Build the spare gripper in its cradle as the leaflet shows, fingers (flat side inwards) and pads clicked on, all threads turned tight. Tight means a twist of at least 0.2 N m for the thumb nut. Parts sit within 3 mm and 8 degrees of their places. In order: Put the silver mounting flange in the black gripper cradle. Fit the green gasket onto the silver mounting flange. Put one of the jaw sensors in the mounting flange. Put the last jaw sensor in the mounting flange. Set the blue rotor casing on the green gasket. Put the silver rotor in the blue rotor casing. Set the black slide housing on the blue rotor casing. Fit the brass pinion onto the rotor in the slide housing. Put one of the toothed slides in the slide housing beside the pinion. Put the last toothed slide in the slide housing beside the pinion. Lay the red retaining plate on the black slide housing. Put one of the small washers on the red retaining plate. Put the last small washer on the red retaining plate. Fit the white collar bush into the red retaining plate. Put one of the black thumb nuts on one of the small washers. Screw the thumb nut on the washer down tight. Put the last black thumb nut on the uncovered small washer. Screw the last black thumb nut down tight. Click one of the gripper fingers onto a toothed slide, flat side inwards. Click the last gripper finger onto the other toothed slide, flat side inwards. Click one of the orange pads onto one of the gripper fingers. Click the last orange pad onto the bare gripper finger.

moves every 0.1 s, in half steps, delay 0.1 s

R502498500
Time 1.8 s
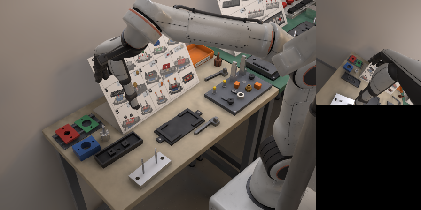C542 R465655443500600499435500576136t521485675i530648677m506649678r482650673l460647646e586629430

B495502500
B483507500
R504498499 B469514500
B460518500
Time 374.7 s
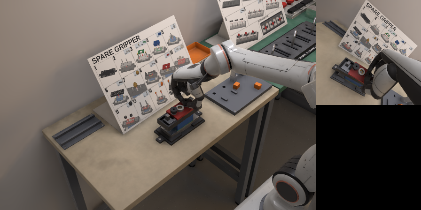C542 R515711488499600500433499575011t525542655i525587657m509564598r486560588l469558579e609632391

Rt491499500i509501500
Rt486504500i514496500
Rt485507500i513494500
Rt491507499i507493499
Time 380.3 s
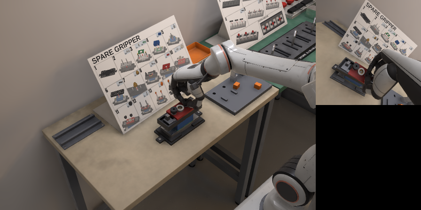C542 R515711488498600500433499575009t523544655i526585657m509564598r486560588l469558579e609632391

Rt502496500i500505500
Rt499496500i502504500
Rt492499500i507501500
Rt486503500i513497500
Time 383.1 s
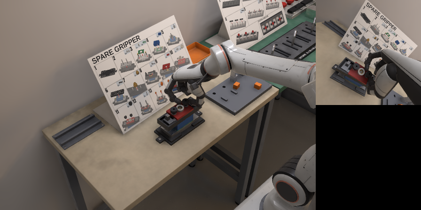C542 R515711488499600500433499575004t508548655i541582656m509564598r486560588l469558579e609632391

Rt507506499
Ri496495498
Rt507504498i495496498
Rt508504498i494497498
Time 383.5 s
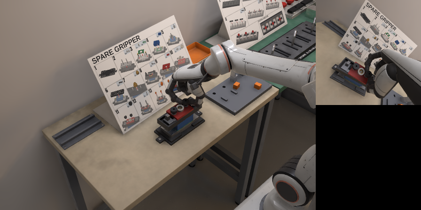C542 R515711488499600500433499575000t511550655i538580656m509564598r486560588l469558579e609632391

Rt510503497i494497497
Rt511504497i494497497
Rt511505497i494496497
Rt510506497i494495497
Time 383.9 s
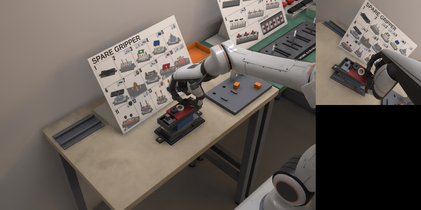C542 R515711488499600500433499575006t516546655i533583656m509564598r486560588l469558579e609632391

Rt509507497
Rt504500500i497501500
Rt502497500i499504500
Rt501496500i500505500
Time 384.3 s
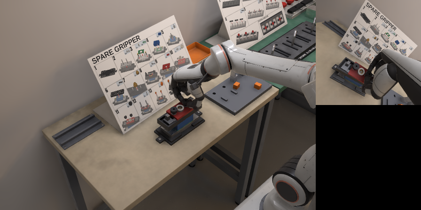C542 R515711488498600500433499575009t524544655i525585656m509564598r486560588l469558579e609632391

Rt498497500i503504500
Rt492500500i509501500
Rt486504500i514496500
Rt485507499i513493500
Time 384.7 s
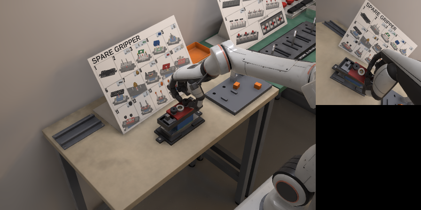C542 R515711488499600500433499575014t520541655i532590657m509564598r486560588l469558579e609632391

Rt491507500i507493500
Rt499508499i500493499
Rt505509499i495492498
Rt507508498i495492497
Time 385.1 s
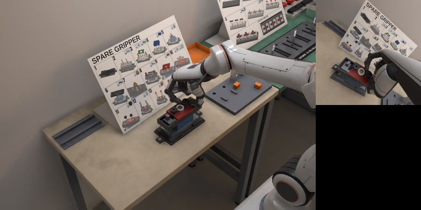C542 R515711488499600500433499575001t509549655i540581656m509564598r486560588l469558579e609632391

Rt507505499i496495498
Rt507504498
R500500500t508504498i495496498
Rt509503497i494497497
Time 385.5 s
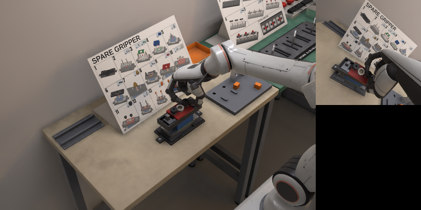C542 R515711488499600500433499575001t511550655i538580656m509564598r486560588l469558579e609632391

Rt510504497i493497497
Rt511504497i493496497
Rt511506497i494496497
Rt510507497i495495497
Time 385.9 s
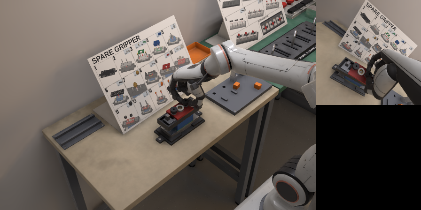C542 R515711488498600500433499575007t519545655i530584657m509564598r486560588l469558579e609632391

hold
Rt503498500i498502500
Rt501496500i499505500
Rt499496500i501505500
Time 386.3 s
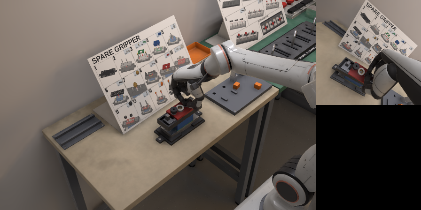C542 R515711488498600500433499575010t525543655i525586657m509564598r486560588l469558579e609632391

Rt494498500i506503500
Rt488502500i512498500
Rt485506500i515494500
Rt489507500i510493500
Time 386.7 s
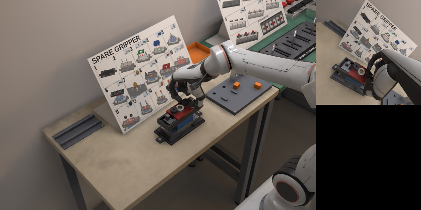C542 R515711488499600500433499575014t519541655i532590657m509564598r486560588l469558579e609632391

Rt496507499i503493499
Rt503508499i497492498
Rt506509498i495491497
Rt507506499
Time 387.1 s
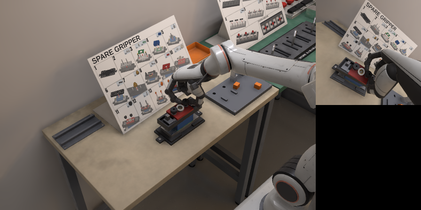C542 R515711488499600500433499575001t509549655i540580656m509564598r486560588l469558579e609632391

Ri496496498
Rt507504498i495497498
Rt509504498i494497498
Rt510503497i493497497
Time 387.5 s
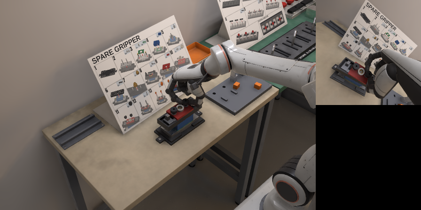C542 R515711488499600500433499575001t512549655i537580656m509564598r486560588l469558579e609632391

Rt511504497i493497497
Rt511505497i494496497
Rt510507497i495495497
Rt508507497
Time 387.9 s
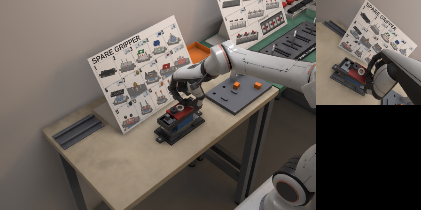C542 R515711488499600500433499575007t519545655i530584657m509564598r486560588l469558579e609632391

Rt504499500i497501500
Rt502497500i499504500
Rt501496500i500505500
Rt496497500i504504500
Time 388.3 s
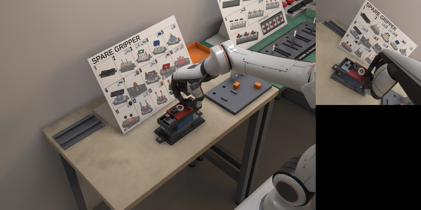C542 R515711488499600500433499575012t525542655i525587657m509564598r486560588l469558579e609632391

Rt490500500i510500500
Rt485504500i514496500
Rt486507500i512494500
Rt492507499i505493499
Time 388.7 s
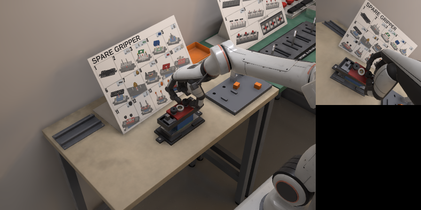C542 R515711488499600500433499575013t516542655i536588657m509564598r486560588l469558579e609632391

Rt501508499i499492499
Rt506509498i495491497
Rt507507499i495493498
Rt506505499
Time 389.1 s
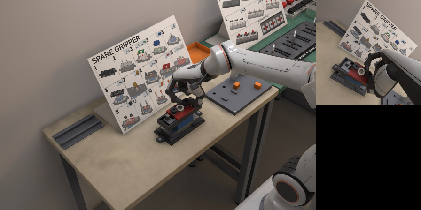C542 R515711488499600500433499575000t510550655i539579656m509564598r486560588l469558579e609632391

Rt507504499i496496498
Rt508504498i495496497
Rt510503497i494497497
Rt510504497i493497497
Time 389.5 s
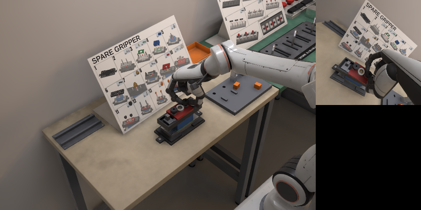C542 R515711488499600500433499575002t513548655i536581657m509564598r486560588l469558579e609632391

Rt511505497i493496497
Rt510506497i494495497
Rt510507497i496494497
Rt505500500i497501500
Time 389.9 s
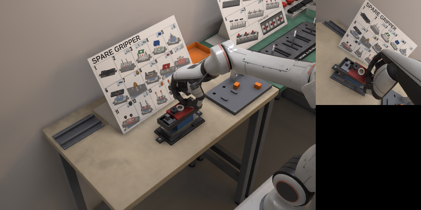C542 R515711488498600500433499575008t520545655i528584657m509564598r486560588l469558579e609632391

Rt503498500i499503500
Rt501496500i499505500
Rt499496499i502504499
Rt492499500i507501500
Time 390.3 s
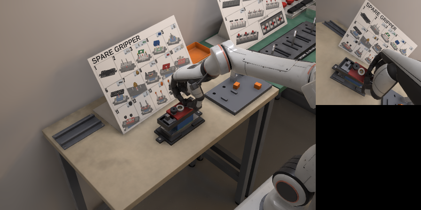C542 R515711488499600500433499575012t525542655i525588657m509564598r486560588l469558579e609632391

Rt486503500i513497500
Rt485507500i514494500
Rt490507500i509494500
Rt498508499i502493499
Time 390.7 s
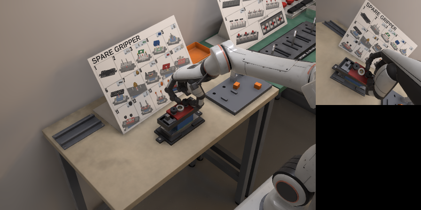C542 R515711488499600500433499575008t510545655i540585657m509564598r486560588l469558579e609632391

Rt504508498i496492498
Rt506509498i494491497
Rt507506499i496494498
Rt507504499i496496498
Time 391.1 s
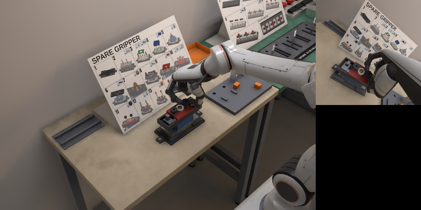C542 R515711488499600500433499575000t510551655i539579656m509564598r486560588l469558579e609632391

Rt508504498i495496498
Rt509503497i494497497
Rt510504497i494497497
Rt511504497i494496497
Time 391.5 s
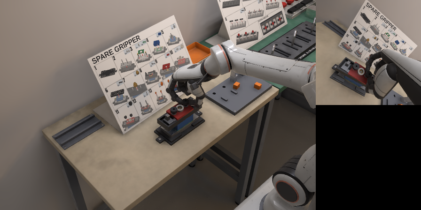C542 R515711488499600500433499575003t513548655i536581657m509564598r486560588l469558579e609632391

Rt511505497i494496497
Rt510506497i495495497
hold
Rt503499500i497502500
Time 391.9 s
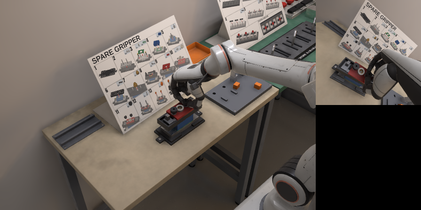C542 R515711488498600500433499575008t523544655i527585657m509564598r486560588l469558579e609632391

Rt502496500i499505500
Rt500496500i500505500
Rt495497500i505503500
Rt489501500i511499500
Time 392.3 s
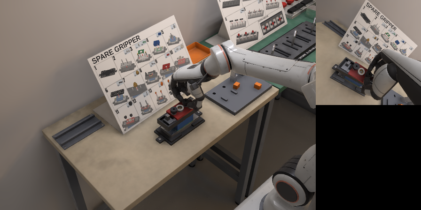C542 R515711488499600500433499575014t525541655i526589657m509564598r486560588l469558579e609632391

Rt485505500i514495500
Rt487507500i511494500
Rt494508499i504493499
Rt502509499i498492498
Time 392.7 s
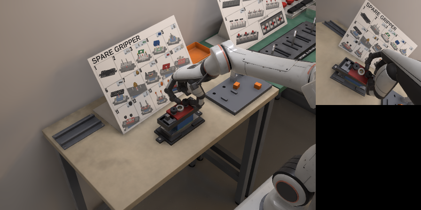C542 R515711488499600500433499575009t510545655i540585657m509564598r486560588l469558579e609632391

Rt506509498i495491497
Rt507506499
R500500500t507505499i496495499
Rt507504498i495496498
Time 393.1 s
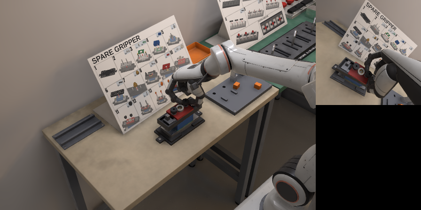C542 R515711488499600500433499575000t510551655i539579656m509564598r486560588l469558579e609632391

Rt508503498i494497498
Rt510503497i494497497
Rt511504497i494497497
Rt511505497i494496497
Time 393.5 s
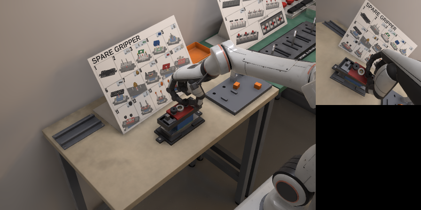C542 R515711488499600500433499575005t515547655i533582657m509564598r486560588l469558579e609632391

Rt510506497i494495497
Rt509507497
Rt505500500i497501500
Rt503497500i499504500
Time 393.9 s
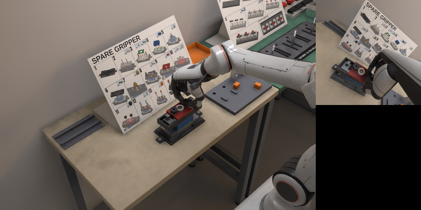C542 R515711488498600500433499575008t523544655i526584656m509564598r486560588l469558579e609632391

Rt501496500i500505500
Rt497497500i503504500
Rt491499500i509501500
Rt485504500i513496500
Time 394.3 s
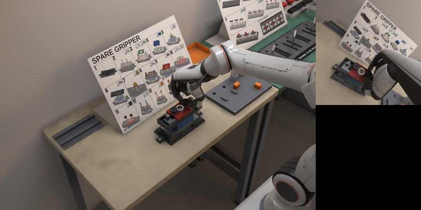C542 R515711488499600500433499575015t524540655i527590657m509564598r486560588l469558579e609632391

Rt485507500i513494500
Rt491507500i507493500
Rt500508499i501493499
Rt506509498i496491498
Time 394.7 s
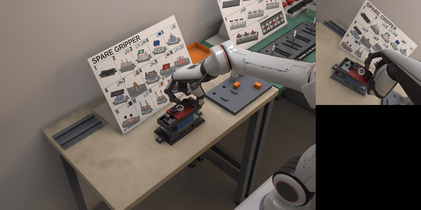C542 R515711488499600500433499575006t508546655i541584657m509564598r486560588l469558579e609632391

Rt507509498i495491497
Rt507505499i496495498
Ri496496497
Rt508504498i494497498
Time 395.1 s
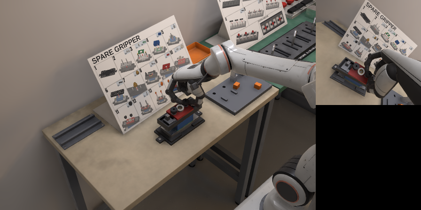C542 R515711488498600500433499575000t511550655i539579656m509564598r486560588l469558579e609632391

Rt509503497i494497497
Rt511503497i493497497
Rt511504497i493496497
Rt511506497i494496497
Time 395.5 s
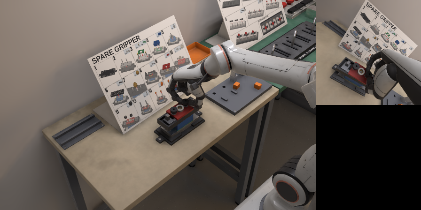C542 R515711488499600500433499575006t516546655i532583657m509564598r486560588l469558579e609632391

Rt509507497i495495497
Rt508508497
Rt503498500i498502500
Rt502496500i500505500
